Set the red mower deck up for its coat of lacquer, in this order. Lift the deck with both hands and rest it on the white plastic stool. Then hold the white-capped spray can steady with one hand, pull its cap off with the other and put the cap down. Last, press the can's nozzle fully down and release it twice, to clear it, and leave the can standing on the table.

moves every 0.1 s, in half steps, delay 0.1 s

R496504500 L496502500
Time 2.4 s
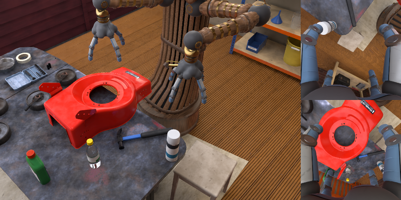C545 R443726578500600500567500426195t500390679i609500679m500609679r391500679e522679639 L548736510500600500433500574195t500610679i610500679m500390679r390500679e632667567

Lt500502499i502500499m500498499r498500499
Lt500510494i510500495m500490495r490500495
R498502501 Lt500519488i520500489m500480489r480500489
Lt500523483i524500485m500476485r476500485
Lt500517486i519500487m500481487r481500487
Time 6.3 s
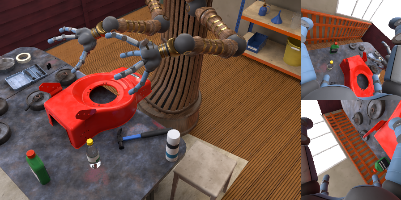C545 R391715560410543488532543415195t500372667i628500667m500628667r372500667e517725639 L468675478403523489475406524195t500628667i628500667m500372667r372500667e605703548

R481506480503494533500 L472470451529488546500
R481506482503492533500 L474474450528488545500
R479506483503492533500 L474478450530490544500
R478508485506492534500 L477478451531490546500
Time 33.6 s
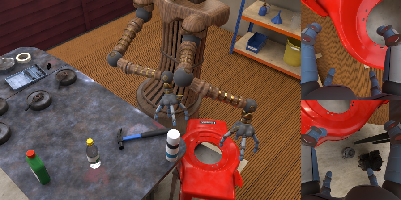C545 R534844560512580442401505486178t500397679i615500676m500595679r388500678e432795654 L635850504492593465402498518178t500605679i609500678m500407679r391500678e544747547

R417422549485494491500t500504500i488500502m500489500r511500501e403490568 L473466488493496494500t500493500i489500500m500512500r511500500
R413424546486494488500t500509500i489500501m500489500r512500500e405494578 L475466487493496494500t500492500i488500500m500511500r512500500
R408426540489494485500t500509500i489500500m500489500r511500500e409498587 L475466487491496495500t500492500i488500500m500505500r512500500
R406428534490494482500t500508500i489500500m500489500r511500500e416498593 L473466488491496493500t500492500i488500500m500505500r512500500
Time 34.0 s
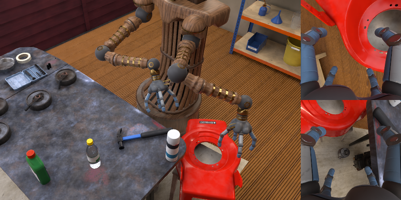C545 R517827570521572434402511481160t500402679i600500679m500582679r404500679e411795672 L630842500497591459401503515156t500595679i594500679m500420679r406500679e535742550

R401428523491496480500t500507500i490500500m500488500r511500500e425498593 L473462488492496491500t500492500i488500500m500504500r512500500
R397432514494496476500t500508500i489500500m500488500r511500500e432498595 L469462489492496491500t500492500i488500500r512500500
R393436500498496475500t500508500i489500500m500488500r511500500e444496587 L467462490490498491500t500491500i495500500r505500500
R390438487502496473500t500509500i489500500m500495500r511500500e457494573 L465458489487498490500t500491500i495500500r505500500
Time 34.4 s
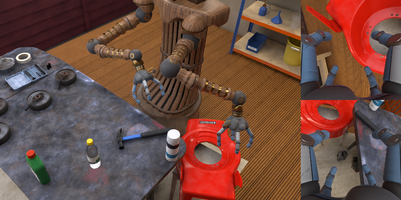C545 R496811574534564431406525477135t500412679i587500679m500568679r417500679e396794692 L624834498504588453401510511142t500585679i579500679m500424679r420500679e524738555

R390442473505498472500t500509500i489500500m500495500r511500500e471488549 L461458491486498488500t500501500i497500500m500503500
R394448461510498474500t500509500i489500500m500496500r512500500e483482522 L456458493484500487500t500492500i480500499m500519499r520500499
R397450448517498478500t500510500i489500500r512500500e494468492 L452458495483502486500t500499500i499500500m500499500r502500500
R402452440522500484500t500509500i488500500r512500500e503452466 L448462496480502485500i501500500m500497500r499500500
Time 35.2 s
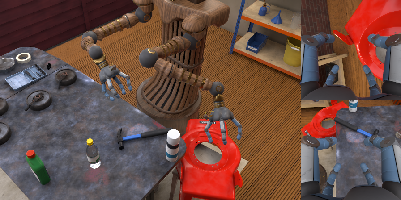C545 R455787554550570449415551487104t500437679i562500679m500560679r439500679e397770682 L604815494519569430406532506131t500576679i575500679m500425679r425500679e492740577

R481444451533504536500t500503499i494500499m500495499r505500499 L408476494466506477500
R502446464529504542500t500508498i489500498m500489498r511500498 L405484493464508478500
R522450475525506544500t500501500i500500499m500501500r499500500 L406490495467512479500
R537450484525508544500i503500500m500504500 L407494497471516482500
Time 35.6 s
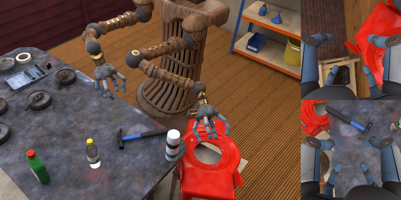C545 R452775545529590467405530498091t500443678i554500678m500554678r446500678e416744662 L584809492524546414412548501132t500576679i576500679m500424679r425500679e473762599

R548452495523508538500i505500501m500506501r494500501e603408445 L406496499472522481500e463620590
R555454502518510531500t500499500 L402496501473528483500
R548454505512510523500 L402494505474534485500
R536454508510510513500 L404494509476540484500
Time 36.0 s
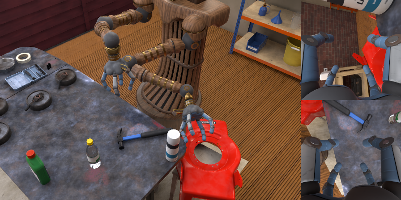C545 R463764545504598481400506506099t500441679i559500679m500559679r441500679e436728652 L563806492512525404419559505132t500576679i576500679m500424679r425500679e467787618

R521460508508508508500 L406490510477540486500e515602546
R507470506504504505500 L410484508477538488500e518582536
R497482503503502501500 L424484506481530491500e518564527
L447490503484520494500e514544518
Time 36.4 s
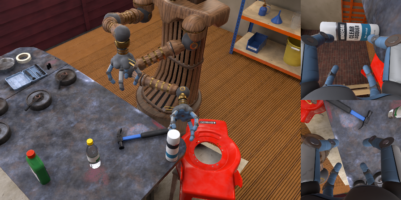C545 R467755547498599486401500511099t500441679i559500679m500559679r441500679e444723650 L543801494487509401429568515132t500576679i576500679m500424679r425500679e470804628

L470496500490512498500e509526507
L488502498
L496502500499502498500
hold
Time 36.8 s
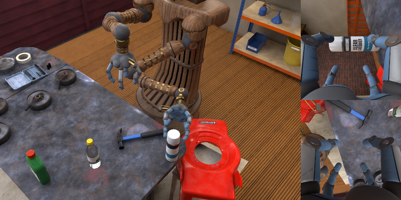C545 R467755547499599486401500511099t500441679i559500679m500559679r441500679e444723650 L537800495480503402431570516132t500576679i576500679m500424679r425500679e471808629

hold
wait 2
R494502501 L496502502
hold
hold
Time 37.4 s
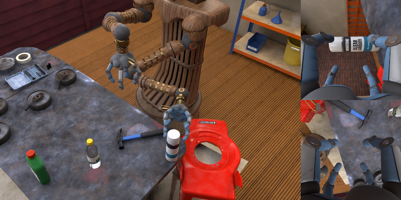C545 R466755547499599486401500512099t500441679i559500679m500559679r441500679e443723650 L537800495480503402431571516132t500576679i576500679m500424679r425500679e471808629

hold
L494504485
L491506469
L488508451
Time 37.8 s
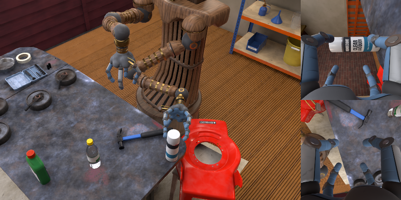C545 R466754547499599486401500511099t500441679i559500679m500559679r441500679e444723650 L536800493480503402431571517132t500576679i576500679m500424679r425500679e472808628

L485510439e506492465
L482510434e507486460
L480508434
L483508440
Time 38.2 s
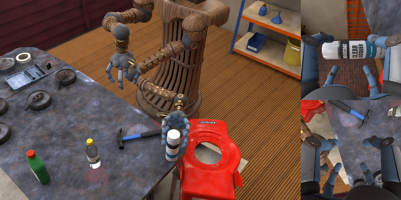C545 R466755547499599486401500512099t500441679i559500679m500559679r441500679e443723650 L533802479480503402431571517132t500576679i576500679m500424679r425500679e474806619

L484508444
L486506447e509488466
L487506449t500498500i497500500m500503500r503500500
L488504453t500495500i495500500m500505500r505500500
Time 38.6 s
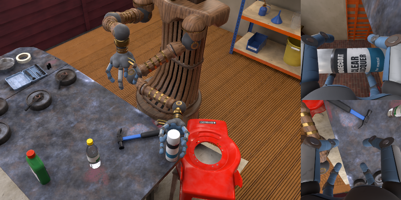C545 R466755547499599486401500512099t500441679i559500679m500559679r441500679e443723650 L531803466480503402431571516132t500576679i576500679m500424679r425500679e476805612

L490506456m500505500r505500500
L490504463t500495500i495500500m500505500r505500500
L489504470t500495500i495500500m500505500r505500500
L493506483t500495500i495500500m500505500r505500500
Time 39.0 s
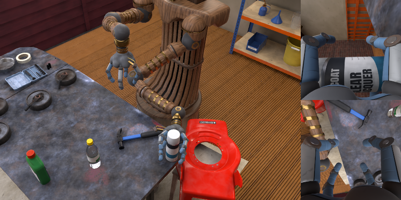C545 R466755547499599486401500512099t500441679i559500679m500559679r441500679e443723650 L529803457480503402431571517120t500570679i570500679m500430679r430500679e478804607

L498510494t500495500i495500500m500505500r505500500
L498512501t500495500i495500500m500505500r505500500e498498501
L498514501t500495500i495500500m500505500r505500500
L496512502t500495500i495500500m500505500r505500500
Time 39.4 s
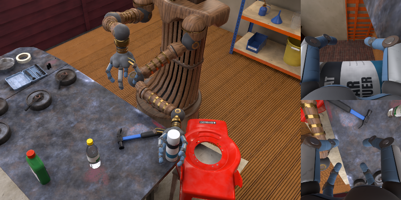C545 R466755547499599486401500511099t500441679i559500679m500559679r441500679e443723650 L528805456480503402431571516108t500564679i564500679m500436679r436500679e478805607

L498510501t500495500i495500500m500505500r505500500
Lt500495500i495500500m500505500r505500500
Lt500494500i495500500m500505500r505500500
Lt500494500i495500500m500505500r505500500
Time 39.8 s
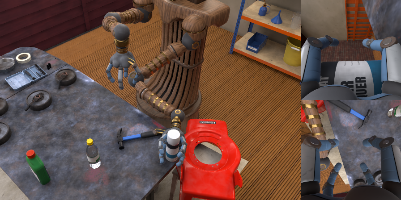C545 R466755547499599486401500511099t500441679i559500679m500559679r441500679e443723650 L528807456480503402431571517096t500557679i559500679m500441679r442500679e479806607

Lt500494500i495500500m500505500r505500500
Lt500494500i495500500m500505500r505500500
Lt500494500i495500500m500505500r505500500
Lt500494500i495500500m500505500r505500500
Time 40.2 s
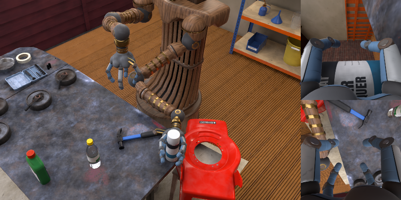C545 R466755547499599486401500512099t500441679i559500679m500559679r441500679e443723650 L528807456480503402431571517083t500550679i553500679m500447679r447500679e479806607

Lt500494500i495500500m500505500r505500500
Lt500494500i495500500m500505500r505500500
Lt500494500i495500500m500505500r505500500
Lt500494500i495500500m500505500r505500500
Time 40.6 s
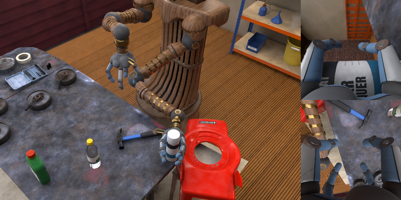C545 R466755547499599486401500512099t500441679i559500679m500559679r441500679e443723650 L528807456480503402431571517069t500542679i547500679m500453679r453500679e479806607

Lt500494500i495500500m500505500r505500500
Lt500494500i495500500m500505500r505500500
Lt500494500i495500500m500505500r505500500
Lt500494500i495500500m500505500r505500500
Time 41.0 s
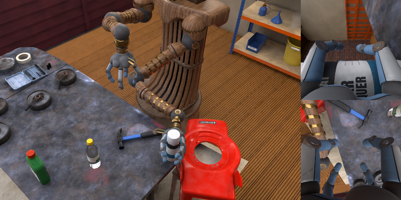C545 R466755547499599486401500512099t500441679i559500679m500559679r441500679e443723650 L528807456480503402431571517056t500534679i541500679m500459679r459500679e479806607

Lt500494500i495500500m500505500r505500500
Lt500494500i495500500m500505500r505500500
Lt500494500i495500500m500505500r505500500
Lt500494500i495500500m500505500r505500500
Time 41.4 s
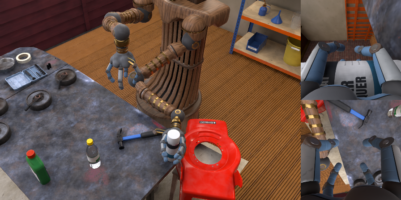C545 R466755547499599486401500512099t500441679i559500679m500559679r441500679e443723650 L528807456480503402431571517042t500527679i535500679m500465679r465500679e479806607

Lt500494500i495500500m500505500r505500500
Lt500500499i495500500m500505500r505500500
Li494500500m500502500r505500500
Lt500502500i494500500m500499500r505500500
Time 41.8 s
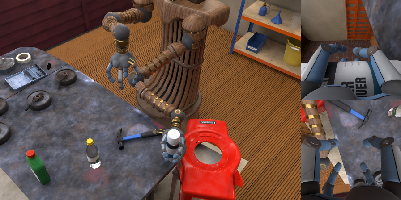C545 R466755547499599486401500512099t500441679i559500679m500559679r441500679e443723650 L529807456480503402431571516033t500522679i530500679m500470679r471500679e479806607

Li494500500m500499500r505500500
Li494500500r500500499
Lt500494497i491500496m500510496r509500496
Lt500482489i475500484m500527485r526500485
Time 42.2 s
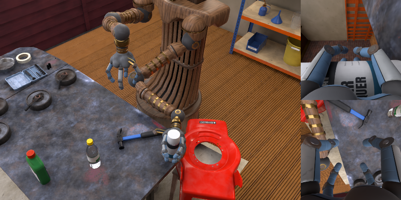C545 R466755547499599486401500511099t500441679i559500679m500559679r441500679e443723650 L528807456480503402431571517034t500524679i523500680m500469679r474500679e479805607

Lt500478486i469500478m500533480r533500480
Lt500483489i475500483m500525485
Lt500487492i479500486r521501486
L498500501t500483489i475501482m501521487r525501482
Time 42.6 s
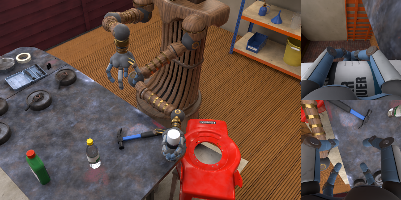C545 R466755547499599486401500512099t500441679i559500679m500559679r441500679e443723650 L528806456480504402432571517002t500510671i509500670m499488669r489500670e479805607

L495490504m501521486
L489474509500502500500t500488492i481501487m501515491r520501487
L483456516500504500500t500489493i483501489m501513493r518501489
L475444524502506499500t500486490i479502485m501517490r522501485e478460509
L462446538502508499500t500483488i475502482m501521487r525502482e473460523
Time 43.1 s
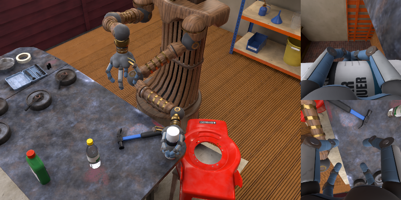C545 R466755547499599486401500511099t500441679i559500679m500559679r441500679e443723650 L526799459478503402432571517002t500510671i509500670m499488669r489500670e476801609

L447456553500512500500r525502481e470470541
L435476567500514500500e471486558
R497504499 L427492577502516499500m502520487e471498574
L422502582502518499500r525502482e475506578
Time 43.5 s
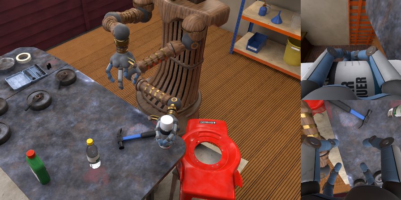C545 R466755547499599486401500512099t500441679i559500679m500559679r441500679e444723650 L514791472470503405433571523002t500510671i509500670m499489669r490500669e469798621

L420502582502518499500t500483487e478506581
L421502584502518499500e483504581
L421502584500518500500e487504582
L420504582500518500500e490502583
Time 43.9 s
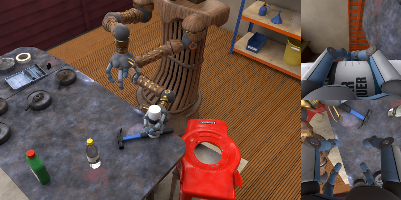C545 R466755547499599486401500511099t500441679i559500679m500559679r441500679e444723650 L497791491458503410437571532002t500510671i509500670m499489669r490500669e466799640

L420504582502518499500t500482487i475503482m502519488e493500584
L422506582502518499500e496500582
L425508578502518499500e500502581
L429516572502518499500e503504577
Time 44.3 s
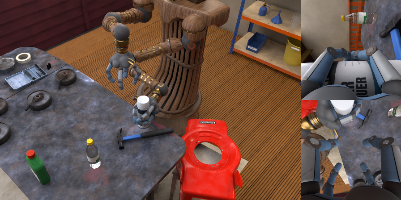C545 R466755547499599486401500512099t500441679i559500679m500559679r441500679e444723650 L480792509446503416441571540002t500510671i509500670m499488669r490500669e465800659

L433522568502516499500e509508572
L438528564501514497500e512512569
L443532559501514497500e514512564
L446532556502514499500t500481486i475504482m503518489r525503482e516512556
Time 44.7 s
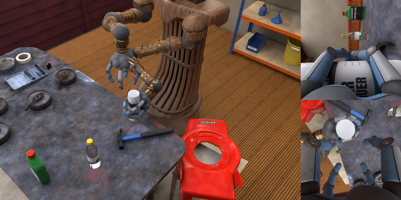C545 R466755547499599486401500512099t500441679i559500679m500559679r441500679e444723650 L466796524437503422446571546002t500510671i509500670m499488669r490500669e468803675

L449532553502512499500e517510554
L459532542502508499500e516510543
L472530527501506497500e513510529
L486528513501504497500e508510514
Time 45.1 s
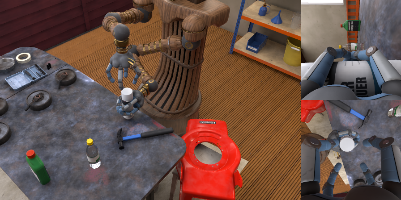C545 R466755547499599486401500512099t500441679i559500679m500559679r441500679e444723650 L456803535432503427450570550002t500510671i509500670m500488669r490500669e471806685

L494524502e506508504
L499514498e501502502
Lt500481485m503517490r525504482e498498501
hold
